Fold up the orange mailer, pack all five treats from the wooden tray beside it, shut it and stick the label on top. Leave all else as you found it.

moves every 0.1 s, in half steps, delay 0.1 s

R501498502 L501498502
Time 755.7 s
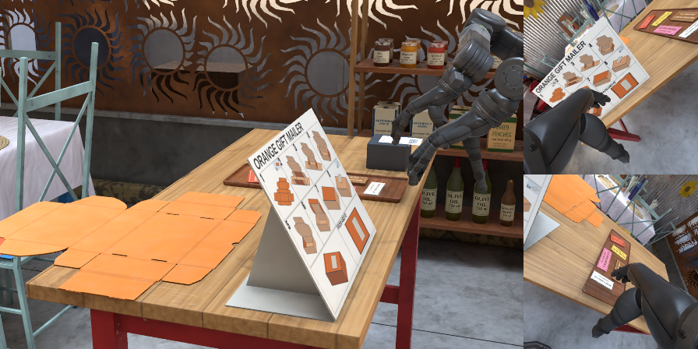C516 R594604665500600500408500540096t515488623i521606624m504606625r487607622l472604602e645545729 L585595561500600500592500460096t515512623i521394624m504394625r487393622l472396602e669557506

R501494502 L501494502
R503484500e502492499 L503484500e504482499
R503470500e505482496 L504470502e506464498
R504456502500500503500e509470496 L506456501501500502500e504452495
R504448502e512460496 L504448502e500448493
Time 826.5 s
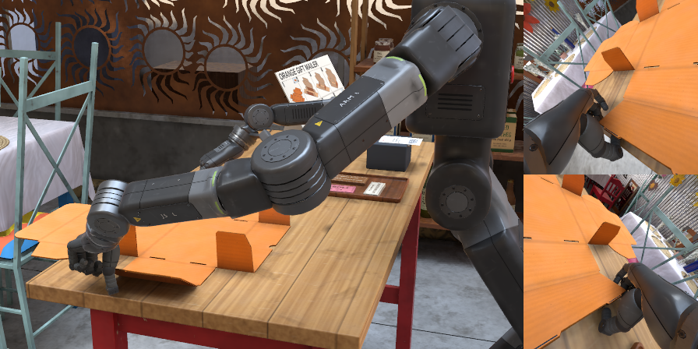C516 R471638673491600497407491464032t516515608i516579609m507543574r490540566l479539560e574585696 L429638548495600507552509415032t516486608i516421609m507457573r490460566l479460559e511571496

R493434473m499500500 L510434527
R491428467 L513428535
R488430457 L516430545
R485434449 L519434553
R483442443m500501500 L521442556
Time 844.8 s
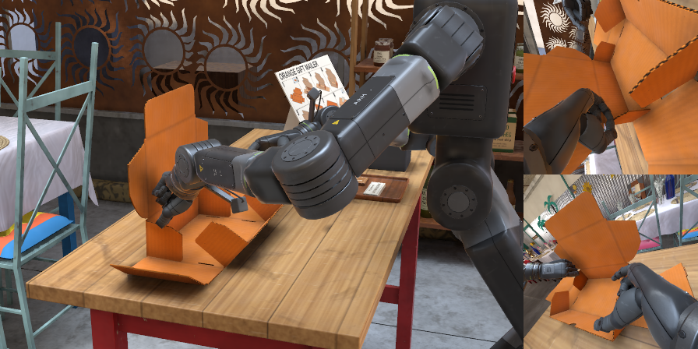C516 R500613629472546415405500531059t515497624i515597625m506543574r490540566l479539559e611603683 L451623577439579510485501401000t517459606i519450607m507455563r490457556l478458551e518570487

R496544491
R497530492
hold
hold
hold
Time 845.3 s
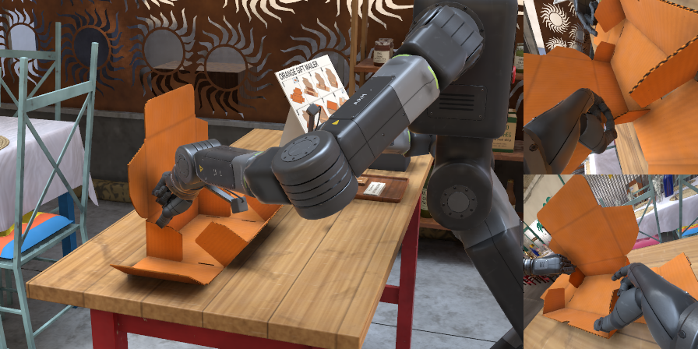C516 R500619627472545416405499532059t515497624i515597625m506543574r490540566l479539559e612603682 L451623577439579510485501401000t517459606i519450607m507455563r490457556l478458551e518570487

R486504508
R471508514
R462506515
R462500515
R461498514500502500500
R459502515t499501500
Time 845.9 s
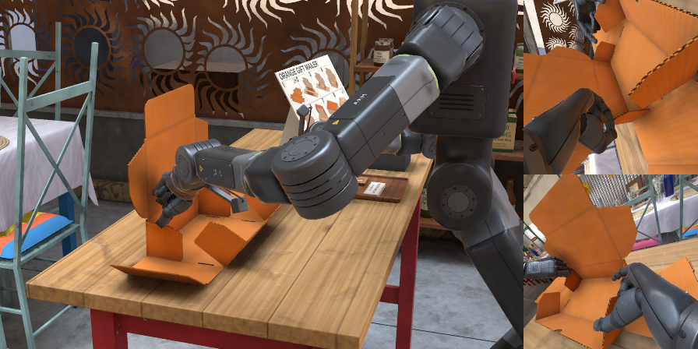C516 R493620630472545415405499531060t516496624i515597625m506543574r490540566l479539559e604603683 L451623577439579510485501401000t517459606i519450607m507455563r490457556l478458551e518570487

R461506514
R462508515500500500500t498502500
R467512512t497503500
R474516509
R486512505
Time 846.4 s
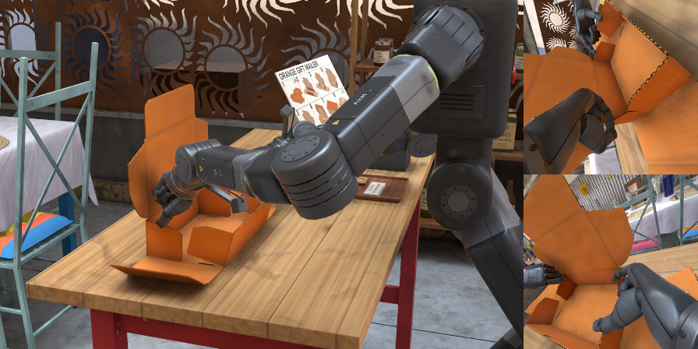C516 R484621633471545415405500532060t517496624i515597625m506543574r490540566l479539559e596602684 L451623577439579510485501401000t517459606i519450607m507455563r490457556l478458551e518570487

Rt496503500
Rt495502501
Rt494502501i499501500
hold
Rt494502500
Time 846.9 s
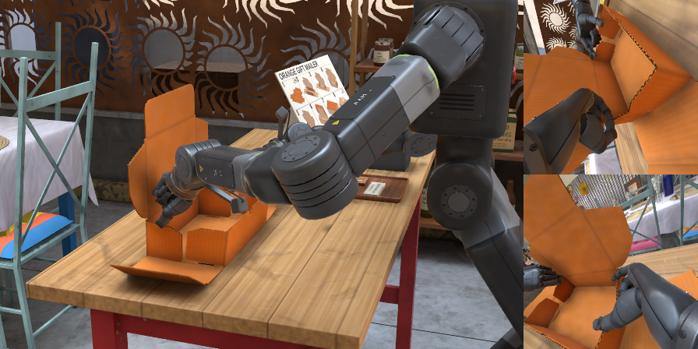C516 R483622634471545415405500532058t517497625i516596626m506543574r490540566l479539559e596602684 L451623577439579510485501401000t517459606i519450607m507455563r490457556l478458551e518570487

Rt494502499
Rt497502500i499497500r500500499
R498508501t499507501i500491501m500500497r500500497l500500498
R498510501t499509501i500490501l501500497
R498512501t498506501i499496501m500500497r500500497
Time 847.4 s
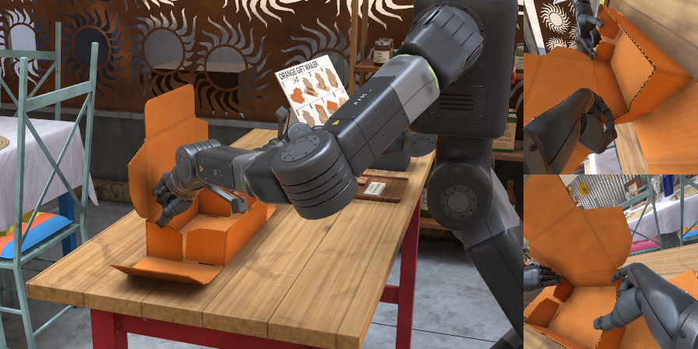C516 R482622634471545416405500532052t517500625i516591626m506543572r490540565l478539558e596602683 L451623577439579510485501401000t517459606i519450607m507455563r490457556l478458551e518570487

R500512503t498501500i499501500m500500497r500500497l501501498
R500512503t498498499i499504499m500500497r500500497l500500498
Rt497497499i498504499r500501498l500501498
Ri498505499l500500499 L503512500
Rt496497499i498505499m500500501r500501501l500500501
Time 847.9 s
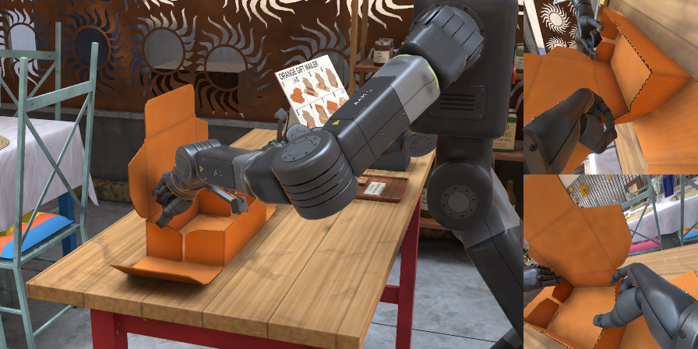C516 R482623634471545415405499532050t519501625i517589627m507543568r490540561l479540554e595602683 L451623577439579510485501401000t517459606i519450607m507455563r490457556l478458551e518570487

Rt496498500i498505499m500500502r500500502l500499502
Rt496498500m500500503r500500502l501499503
Ri498505499r500500502
Rm500500502
Rr500500501l500500501 L502510499
Rm500500501r500500501 L501492502
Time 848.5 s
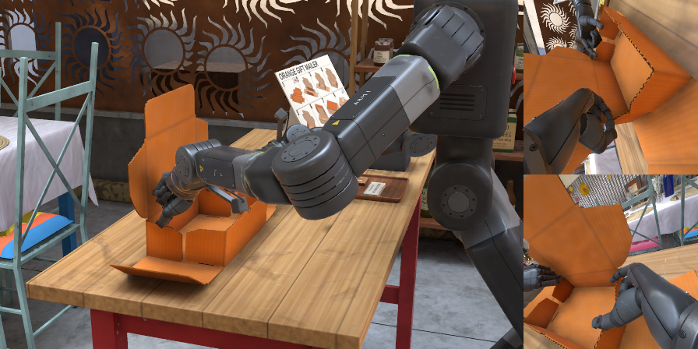C516 R482623634471545415405499532054t520498625i517591626m506543572r490541564l479539558e595602684 L451623577439579510485501401000t517459606i519450607m507455563r490457556l478458551e518570487

L497474500
Rt495499499m500500501 L494456485499504491500
Ri498501500 L495452462501506482500
L496452441503508473500t503483488
Rl500500501 L497456428504510468500
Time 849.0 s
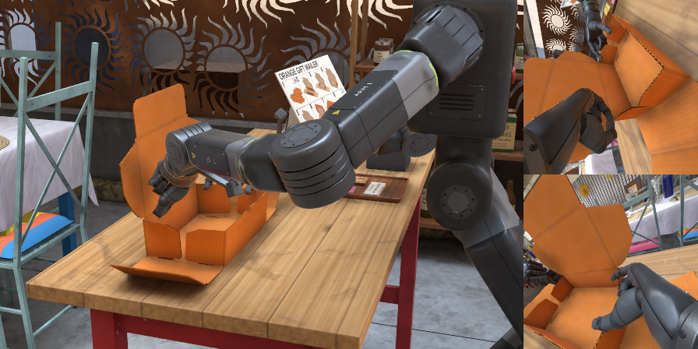C516 R481623634471545416405499532058t519497624i517597626m506543573r490541564l479539558e595602684 L451614570448585511482502402000t517459606i519450607m507455563r490457556l478458551e517563483

L498454422503510466500
L499458427503510466500
L499470454502508476500
L500488483
hold
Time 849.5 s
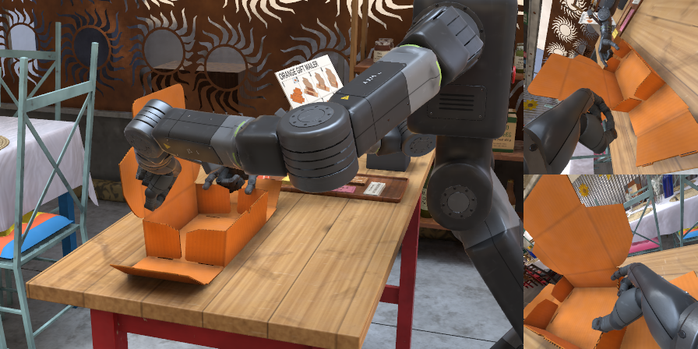C516 R481623634471545416405499532058t519497624i517597626m506543573r490541565l478539559e595602684 L452607556468593517476509403000t517459606i519450607m507455563r490457556l478458551e518557479

hold
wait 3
L497500502
hold
hold
hold
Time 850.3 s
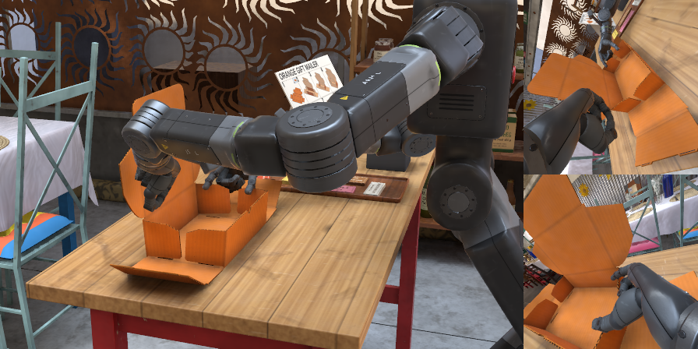C516 R481623634471545416405499532059t519497624i517597626m506543573r490541565l478539559e595602684 L451607556469594516476509403000t517459606i519450607m507455563r490457556l478458551e518558480

hold
Lt503484492i503514492m500500501
Lt502494503i499500507m499503510r500501502l501501501
Lt498515517i498477519m498494540r500507523l503508510
Lt498541517i500453516m496461558r498485557l503502538
Lt498551510i502454507m498444549r495447562l497471555
Li503470499m499450522r498437540l488435540
Lt500518497i503488498r500455510l491441515
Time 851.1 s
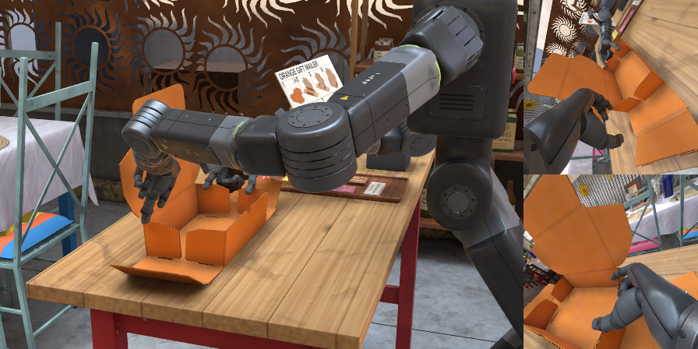C516 R481623634471545416405499532059t519497624i517597626m506543573r490541565l478539559e595602684 L451607556469594516476509403078t515502626i519403626m504414625r487429621l476450603e518558480

Li502495498m500486499r501482499l497466496
Li501498499r500489498l501488494
L500500497499498498500t500497501i500504501m500503500r500499499l501502501
L505510469503492490500t500491501i500510501m500512500r500507499l501508504
L511522440509484481500t500485501i500515501r500511500l500511504
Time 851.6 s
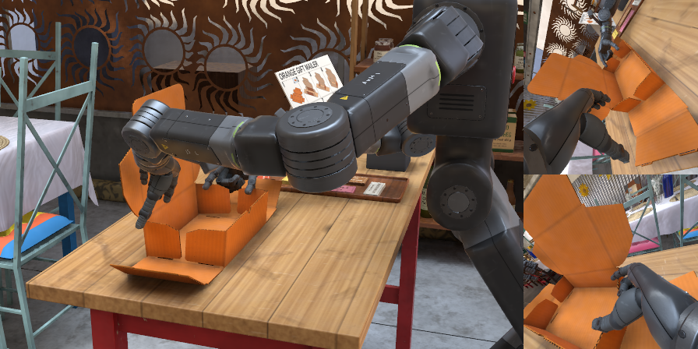C516 R481623634471545416405499532059t519497624i517597626m506543573r490541565l478539559e595602684 L451607556469594516477509403096t515510624i521398625m504398626r487398622l472403606e519557479

L512528422511480475500t500488500i500512500m500511500r500511500l500510502
L512530417511480475500t500490500i500511500m500512500r500512500l500507501
L512528417511480475500t500489500i500512500m500512500r500511500l500505500e528486474
L513528419511480475500t500488500i500511500m500511500r500512500l500505500
L513528419510480473500i500503500m500501500r500506500l500503500
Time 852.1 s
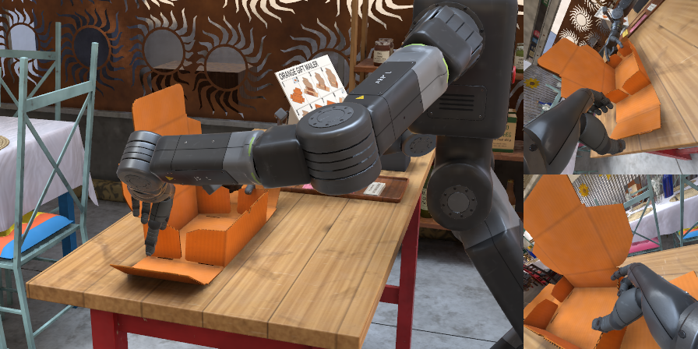C516 R481623634471545416405499532059t519497624i518597626m506543573r490541565l478539559e595602684 L455614536486597521497521402057t515490625i521419625m504418626r488416622l472417609e526555472

L513528426510480476500t500501500i500501500m500502500r500501500
L508518450505486484500t500498500i500501500m500502500r500502500l500502500
Lt500492499i500506499m500504499
Lt501478496i500512498m500506498
Lt500498500i500501500m500501500
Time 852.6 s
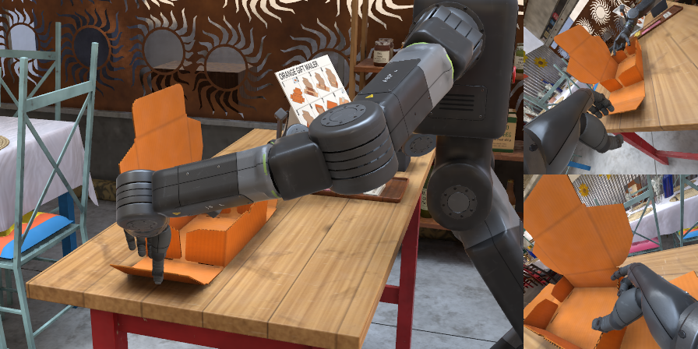C516 R481623634471545416405499532059t519497624i518597626m506543573r490541565l478539559e595602684 L458619524497597526511526404042t515481624i521425625m504423625r488422622l472421609e529555470

Lt500506501i500496501
Lt499511502
hold
L500514503i500499500
L500538503
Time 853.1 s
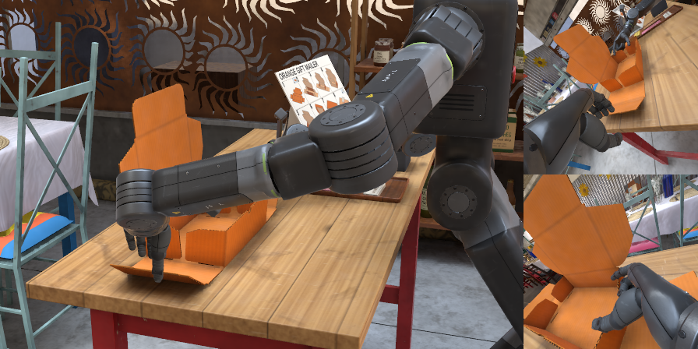C516 R481623634471545416405499532059t519497624i518597626m506543573r490541565l478539559e595602684 L457619524497597526511526404044t515483625i521424626m504424625r488423622l472421609e528556471

L501558504
L501564504
L505550516502500499500
L512526541506500501500
L518506559511500502500e506508501
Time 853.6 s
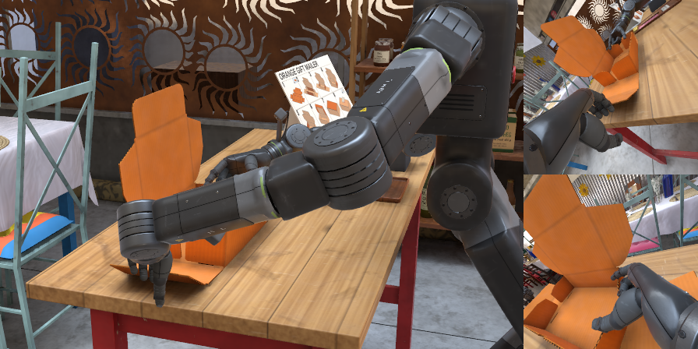C516 R481623634471545416405499532059t519497624i517597626m506543573r490541565l478539559e595602684 L458631526497596527511527404043t515483625i521426625m504423625r488423622l472421609e528563474

L523498570520500503500
L521490564527502503500i501494501
L520478555535502504500
L515468551537504503500i501495500e519536509
L511462549531508502500i501496500e515542517
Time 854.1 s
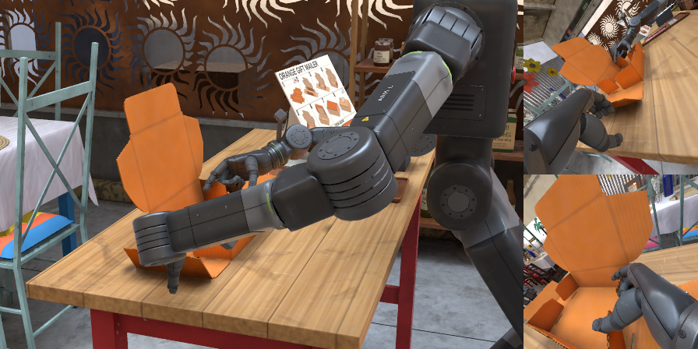C516 R482623634471545416405499532060t518496624i516597626m506543573r490541565l478539559e595602684 L463628540495588547510547412045t515483625i521423626m504423625r488423622l472421609e531568475

L503458552524512502500e499540526
L497460557517518503500
L493464562513524501500
L493468565510526500500
L494476566509526499500i499499500
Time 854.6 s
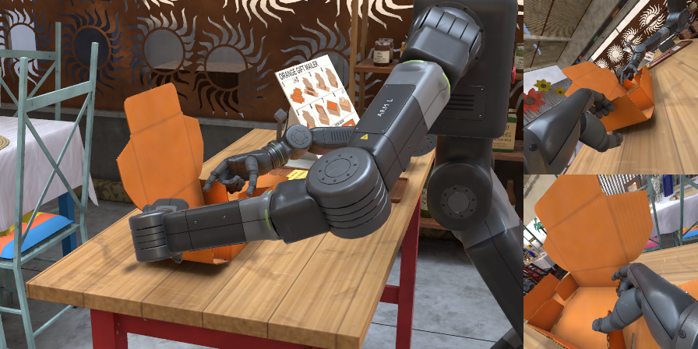C516 R482623634471545416405500532060t518495624i516597626m506543573r490541565l478539559e595602684 L463619554502579562497562421045t515483625i522423625m504423625r488423622l472421609e526575484

L493484569509524499500
L499494570509522499500
L505506568510514497500
L509518560506510498500
L508528549496506501500e485510531
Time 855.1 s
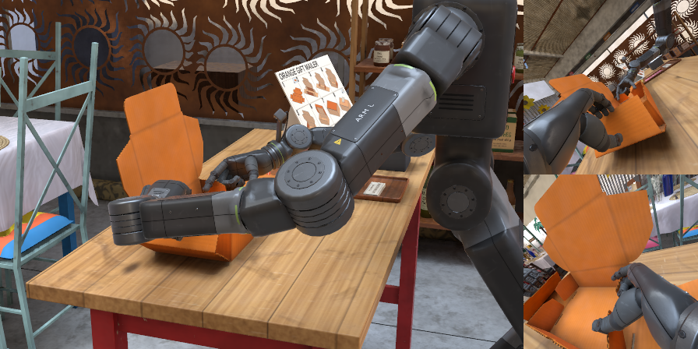C516 R482623634471545416405500532060t518495624i516597626m506543573r490541565l478539559e595602684 L463617570514573567485568429046t515484625i521422625m504424625r488423622l472421609e518580497

L503528535484508505500i500501500e481494521
Ri499500500m500500502r500500502 L495522521471510508500e473482517
L491514514465512510500e471474514
Rm500500501 L492508513461512511500i500501500
L494504509468508511500
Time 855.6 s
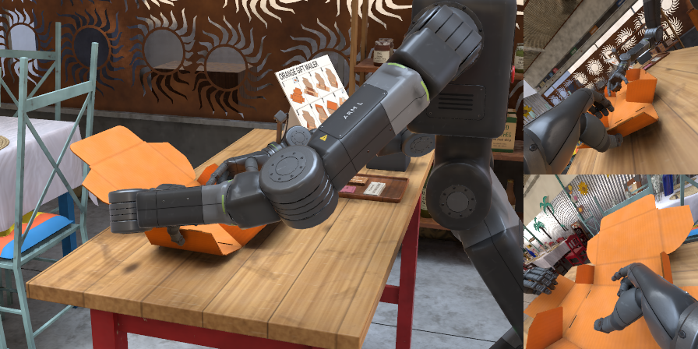C516 R482624634471545416405500532058t515497624i515597626m506543575r490541566l478539559e595602683 L463624576515585550475553419046t515483625i521422626m504423625r488423622l472421609e512576502

L498500504482504506500
hold
hold
hold
hold
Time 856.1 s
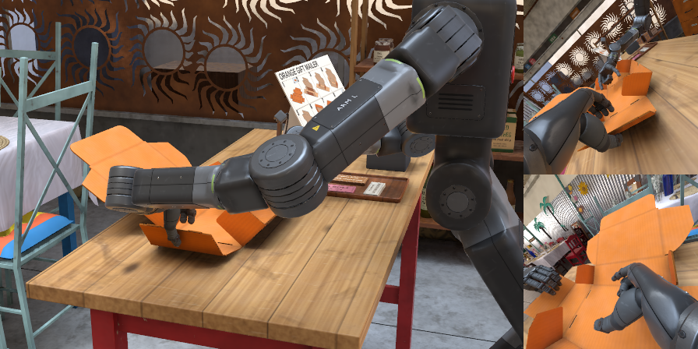C516 R482624634471545416405500532058t515497624i515597626m506543575r490541566l478539559e595602683 L462625577514591540471542414045t515483625i521423626m504423625r488423622l472421609e510575502

L503496500
L504496499
hold
L503498500
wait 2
L505498506486500505500t500495500i500505500m500505500r500505500l500505500
L505500511473500510500
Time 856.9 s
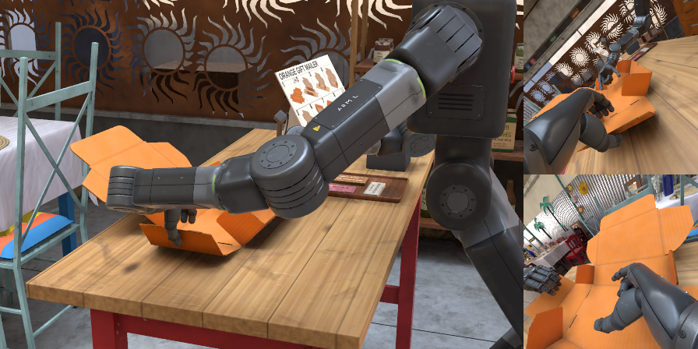C516 R482624634471545416405500532058t515497624i515597626m506543575r490541566l478539559e595602683 L462624577514591539471542414045t515483625i521423626m504424625r488423622l472421609e510574502

L504504512467500512500t500494500i500505500m500505500r500505500l500505500
L504512509467500512500t500499500i500501500m501500500r500506500l501505500
L504522505468500511500t501492498i500504499m500501499l501505500
L503530500470500510500t502481495i500509498m500504499
L502536499473500510500t503471490i500515496m500507498l500501500
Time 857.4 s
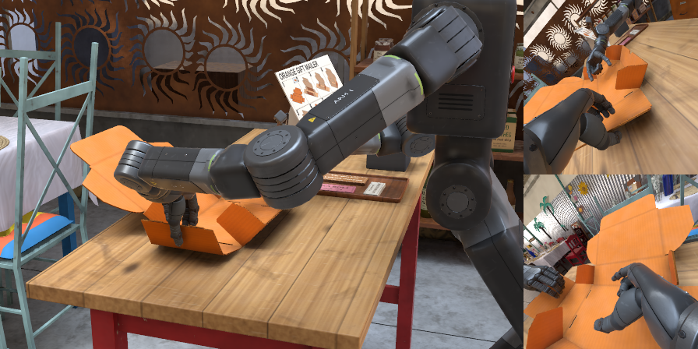C516 R482624634471545416405500532058t515497624i515597626m506543575r490541566l478539559e595602683 L462628578505599513469514406030t515475624i521430625m504429625r488432622l473430609e507571502

L502534499477500509500t502475491i500514496m500508498r500502500l500502500
L503522500485500506500t498514504i500494502m500499501r500499500l500499500
Lt498523507i500491503m500497502
Lt498525506i500490503l500498500
Lt499516503i500497501
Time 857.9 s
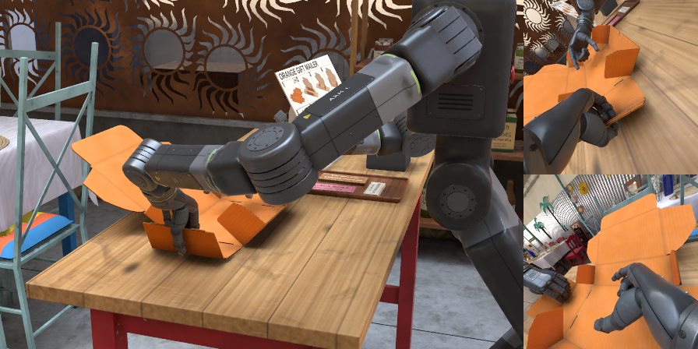C516 R482624634471545416405500532058t515497624i515597626m506543575r490541566l478539559e595602683 L462634577500600500469500405027t515474624i521432625m504432625r488432622l473430609e506571504

Lt499508501i500501500
Lt500496499i500506499m500503500r500504500l500503500
L502498499t501490498i500507499m500505500r500506500l500505500
L500498497t501492499i500506500m500505500l500505500
L499498496t500497499i500505500m500502500r500506500l500505500
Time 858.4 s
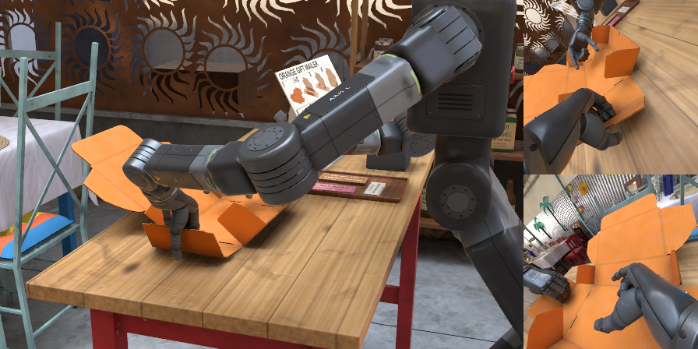C516 R482624634471545416405500532058t515497624i515597626m506543575r490541566l478539559e595602683 L462634577500600500468500405027t515477625i521436625m504435626r488436622l473433609e506571504

L498500494t500493499i500503499m500502499l500505500
L501500494t500492499
L501498494t501492499i500503499m500502499r500503499l500503500
L500498497i500504499m500502500r500504498l500502500
L500500497t500496499i500505499m500503500l500502500
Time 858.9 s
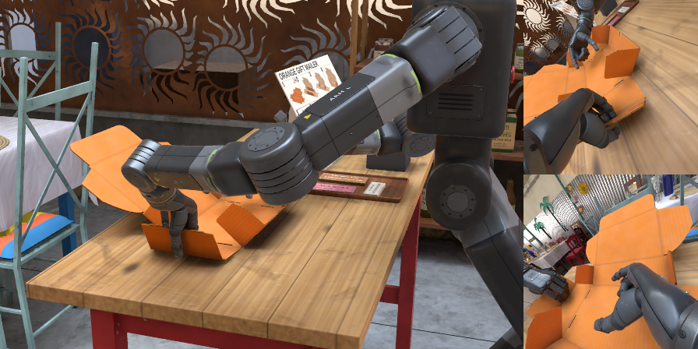C516 R482624634471545416405500532058t515497624i515597626m506543575r490541566l478539559e595602683 L462634576500600500468500405016t515469623i521439625m504437625r487439622l472439609e507570504

Lt500496499i500505499m500503500l500502500
Lt500495499i500506499m500503499l500502500
Lt500495499i500506498m500503499l500502500
Lt500494499i500507498m500504499r501502499l500502500
Lt500494499r501502499
